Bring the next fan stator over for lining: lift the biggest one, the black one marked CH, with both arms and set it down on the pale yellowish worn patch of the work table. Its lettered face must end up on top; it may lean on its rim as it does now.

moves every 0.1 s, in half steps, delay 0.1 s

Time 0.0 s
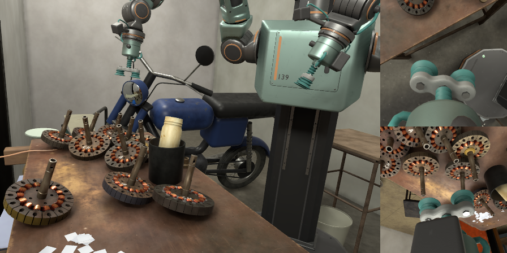C514 R455519472491598485599508490040e516413482 L561512406456590502525509596040e650424399

hold
R502500496
R508500486502500500500
R517500471506498498500
R526500451508496498500
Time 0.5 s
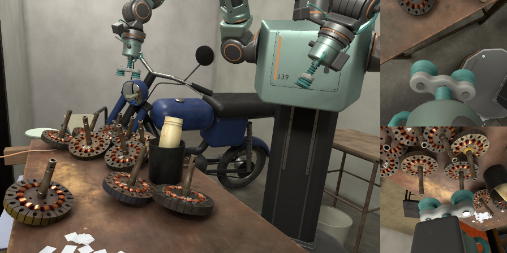C514 R456519470491599486599507490040e517413481 L561512407456590502525509596040e650424399

R534502433510494498500
R543506421512494498500
R549510414514494496500
R549512410514494496500
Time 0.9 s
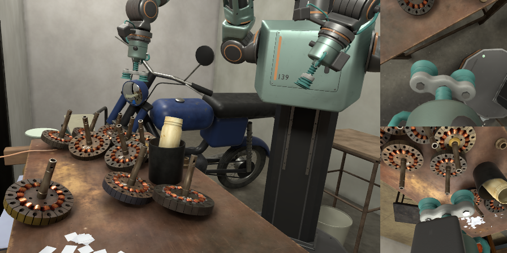C514 R464520455493600495600507495040e524416473 L561512407456590502525509596040e650424399

R549514410514494496500e517516473
R549516412512494496500e496508490
R547520414512494496500e484512489
R547524414512494496500e481522479
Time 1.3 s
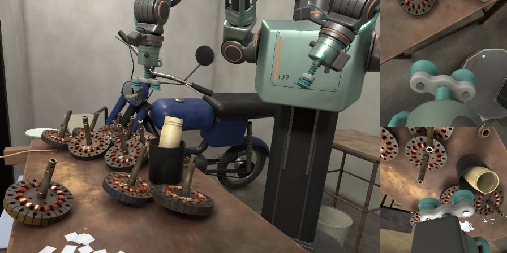C514 R475523435496600505600504500040e528419467 L561512406456590502525509596040e650424399

R547528414512494496500e483530469
R547534416512494498500e481538463
R545540419512494498500e479546461
R540542429510494498500e481550459
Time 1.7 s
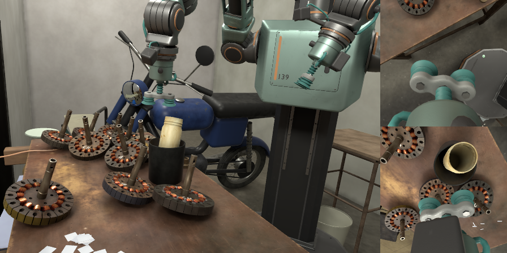C514 R485530417497599515600502505040e524426460 L561512406456590502525509596040e650424399

R532542443506496498500e483546463
R523540459504498498500e487542470
R515534474502498498500
R509524484
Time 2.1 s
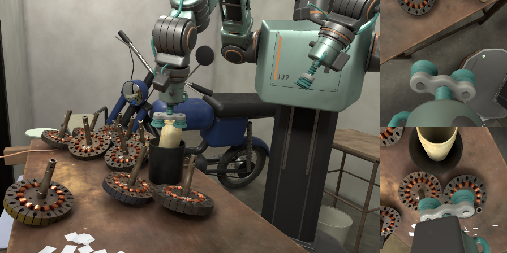C514 R492540405499598521600500508040e521438451 L561512406456590502525509596040e650424399

R504512492
R502504498500500500500
hold
hold
R498506502
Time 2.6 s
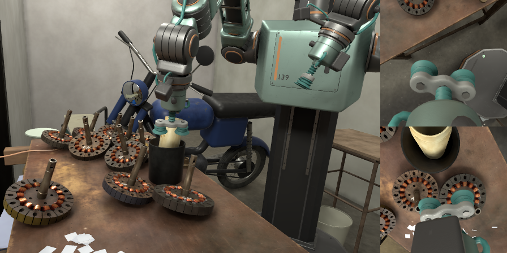C514 R492541404499598521600500508040e521439450 L561512406456590502525509596040e650424399

R498514502
R498528502
R498542502
R498554504
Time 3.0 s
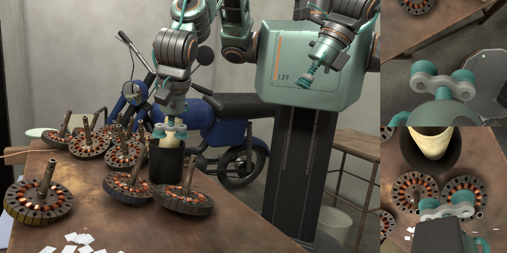C514 R492545404499598521600500508040e520441449 L561512407456590502525509596040e650424399

R498560506
R498558506
R498548506
R498538506
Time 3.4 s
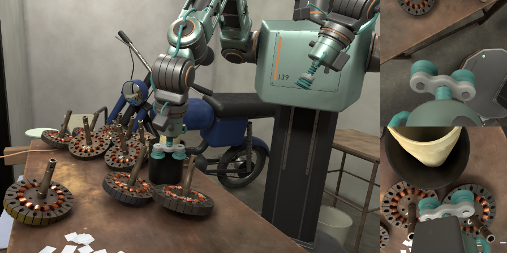C514 R491557405499598521600500508040e517448446 L561512406456590502525509596040e650424399

R496530506
R498520504
R498512502
hold
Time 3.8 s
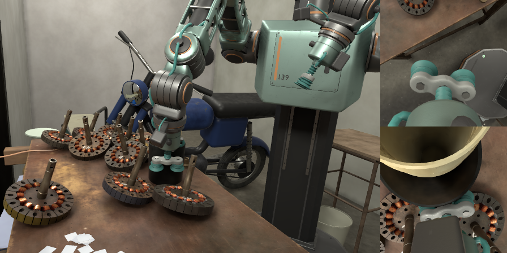C514 R491564406499598521600500508040e516453444 L561512406456590502525509596040e650424399

hold
hold
R502500504
R502500508
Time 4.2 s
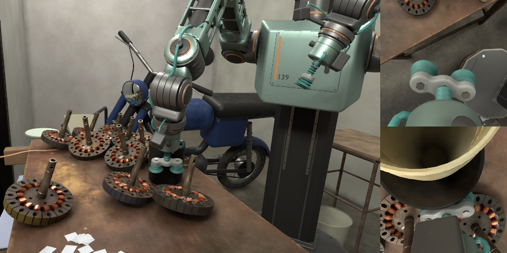C514 R491564406499598521600500508040e516453444 L561512406456590502525509596040e650424399

R502500510
R500500512
R500498512
R502498512
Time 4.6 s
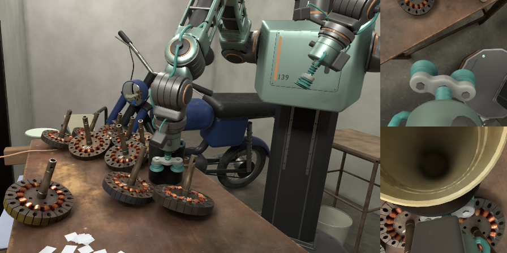C514 R491564409499598521600500508040e515452445 L561512406456590502525509596040e650424399

R502500512
R502500512
R500500512
R500500510
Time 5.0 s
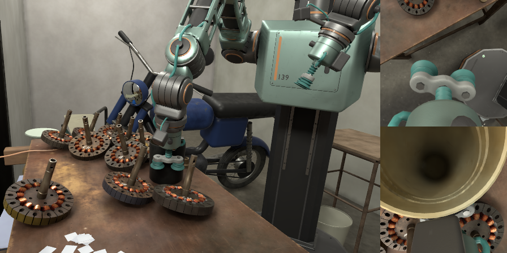C514 R491564411499598521600500508040e515451445 L561512406456590502525509596040e650424399

R502500512e508496498
R502500512e510494498
R502500512e504494502
R500500512e500494504
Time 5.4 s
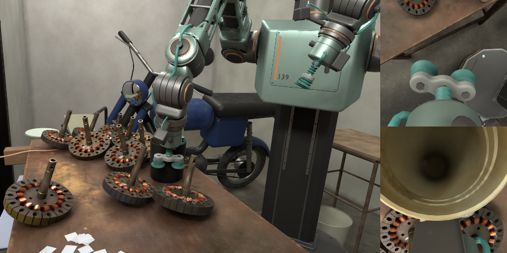C514 R491565414499598521600500508040e516449446 L561512406456590502525509596040e650424399

R500500512e500494504
R502498512e498494504
R502498512
R502500512
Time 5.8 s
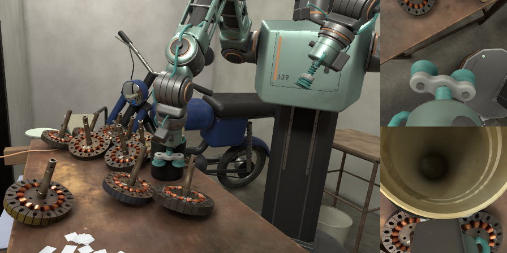C514 R492564416499598520600500508040e516448446 L561512406456590502525509596040e650424399

R500500512
R500500512
R502500512
hold
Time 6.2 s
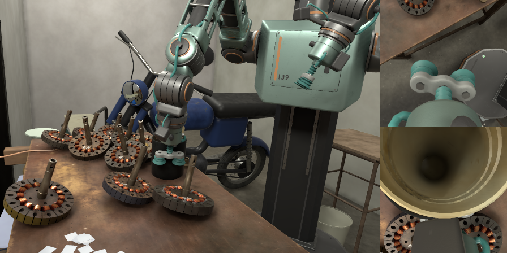C514 R492564419499598521600500508040e516447447 L561512406456590502525509596040e650424399

R500496496
R500496490
R502496490
R500498494
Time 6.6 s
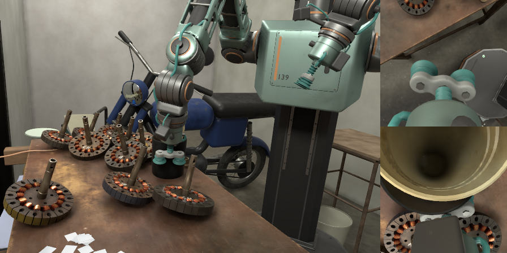C514 R492564418499598521600500508040e516447447 L561512406456590502525509596040e650424399

R500498496
hold
R500500500
hold
R500494500500496500500 L498500500500498500500
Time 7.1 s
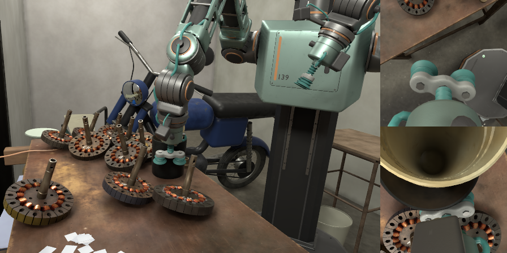C514 R492564417499598521600500508040e516447447 L561512406456590502525509596040e650424399

R500484496500494498500 L492500498500496500500
R500466492498486496500 L484498497502490500500
R500450486496478494500 L476498497502484500500
R499434478496466490500 L466498495502480500500
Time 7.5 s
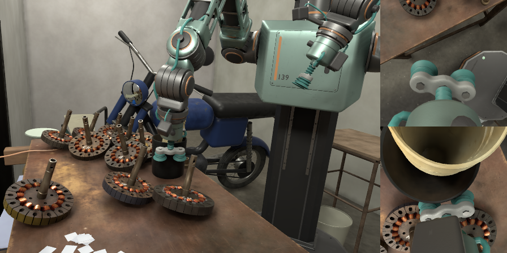C514 R492560416499598520599498514040e517444448 L559512406456590501521509597040e648424399

R497420470494454486500 L456498493502476502500
R495416460493444484500 L452498492502474502500
R493418456491440484500 L452498492504472502500
R494420452491434484500 L452498490504472502500
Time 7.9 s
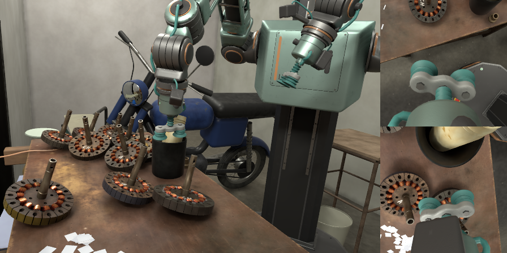C514 R491544410502599515589491545040e520436453 L551511404456590495504507600040e639424401

R492424450489432484500 L452500490502474502500
R492428448487428484500 L452500492502476504500
R490430446485424483500 L452500492502476504500
R490436444482424485500 L454500490502476504500
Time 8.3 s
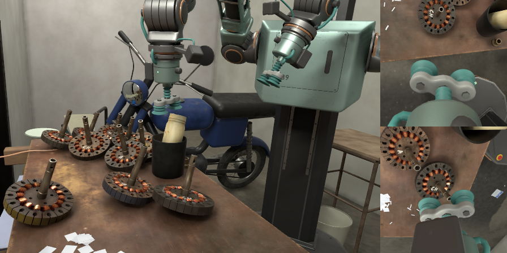C514 R490526399507599509553489584040e519433456 L540511402456589489484504599040e629424403

R488440442480424487500 L456500491504476504500
R490444442480422489500 L456502493504476504500
R490450442478422491500 L456504493502478504500
R490458446478424491500 L460504493502480504500
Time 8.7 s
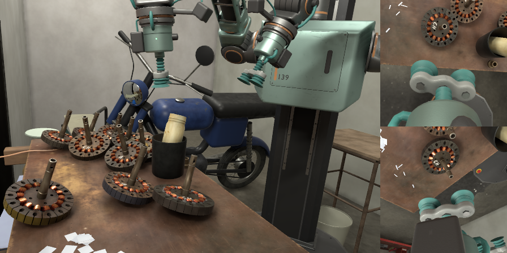C514 R487513386514599501496500600040e513437456 L530511400456588483466501594040e619427405

R490468450478428493500e455560482 L464504493502480504500
R491478458480438495500 L470504495502482504500
R493490468484452497500 L478506497500486504500
R497496478488466498500 L486504498500490504500
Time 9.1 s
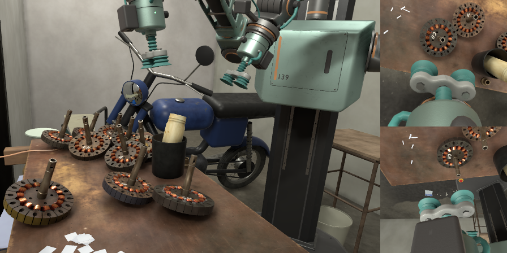C514 R484505374520598493442517580040e502451452 L521513399457587478451498587040e610430408

R500502488492480498500 L492502498500494502500
R500504494496490500500
R500502498498496500500 L500502500
R502500500
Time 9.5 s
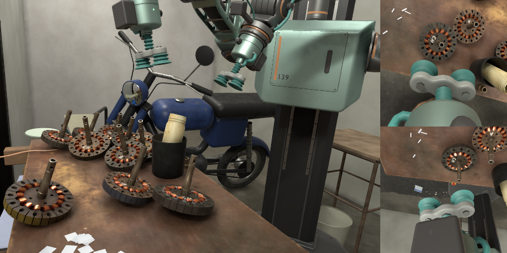C514 R484505372522597491432521570040e501454451 L520513398457587476448498585040e609430408

hold
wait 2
R500502500
R500506500e500510500 L500506500e500508498
R500516500e500520500 L500516500e500520498
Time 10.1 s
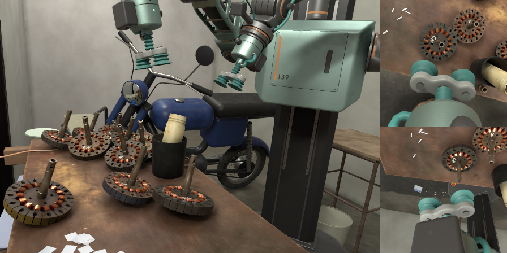C514 R484505372522597491432522570040e501454451 L520513398457587476448498585040e609430408

R500528500e500530500 L500528500e500528500
R500538500e500536500 L500538500e500536500
R500544500e500540500 L500544500e498542498
R500550500e502542498 L500550500e498546496
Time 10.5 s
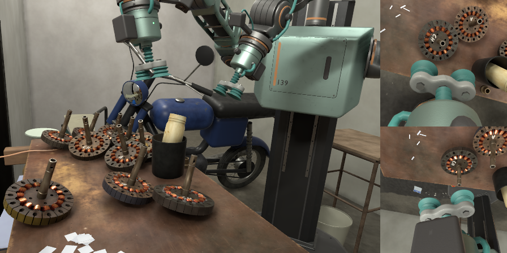C514 R484511372522597491432522570040e501460451 L520519398457587476448498585040e609436408

R500548500e502542498 L500548500e498544498
R500542500e500540500 L500542500e500540500
R500536500e500540500 L500536502e502538502
R500540500e500542500 L500540502e500540500
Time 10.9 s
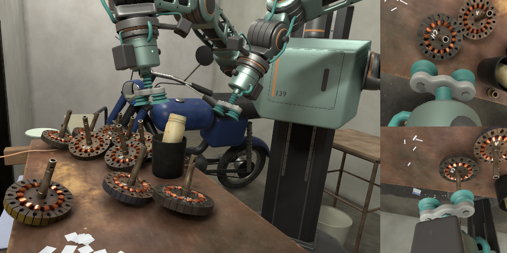C514 R484522372522597491432522570040e501469450 L520530398457587476448498585040e608446407

R500540500e500540500 L500540500e500540500
R500538500e500538500 L500538498e502538500
R502538500e500540500 L500538500e502540500
R502540502e500540500 L500540500e500542500
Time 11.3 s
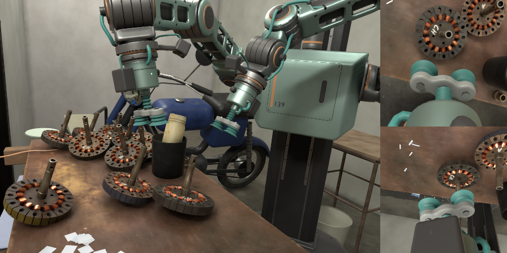C514 R484530372522597491432522570040e501478450 L520539398457587476448498585040e608455407

R500540500e500540500 L500540500e502540500
R500540500e500542500 L500540500e502540500
R500540500e500542500 L502538500e502540500
R500542500e500542500 L502542502e500542500
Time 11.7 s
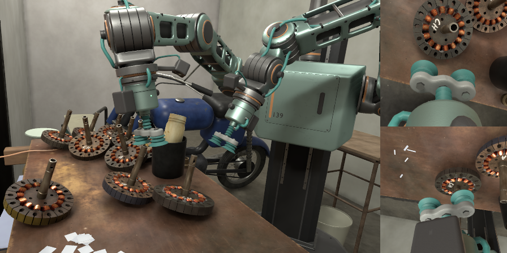C514 R484539372522597491432522570040e501487450 L520548398457587476448498585040e608464407

R500540500e500542500 L500542500e500542500
R500540500e500540500 L500540500e500540500
R500538500e500540500 L500538500e502540500
R500542500e500542500 L500540500e500542500
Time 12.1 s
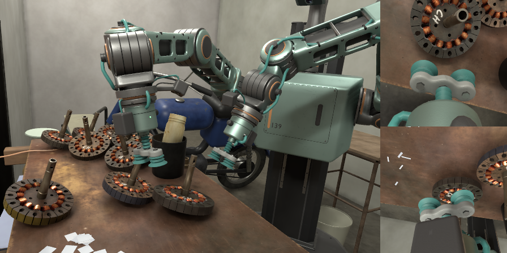C514 R484548372522597491432522570040e501496450 L520557398457587476448498585040e608473407

R500540500e500540500 L500540500e500540500
R500534502e500538500 L500534500e502536502
R500522502e500534502 L500524500e504530504
R500510500e500520502 L500512500e504518502
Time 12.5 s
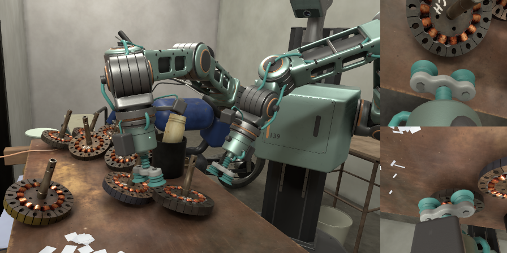C514 R484557372522597491432522570040e501505451 L520565398457587476448498585040e609482408

Re500506500
hold
hold
hold
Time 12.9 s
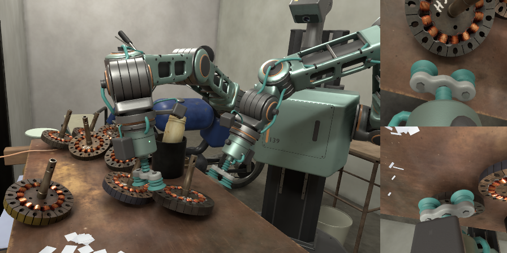C514 R484558372522597491432522570040e501507451 L520566398457587476448498585040e609484408

hold
R502508500 L500508500
R500516500500500502500 L500516496
R500530500498500502500 L496530492502498500500
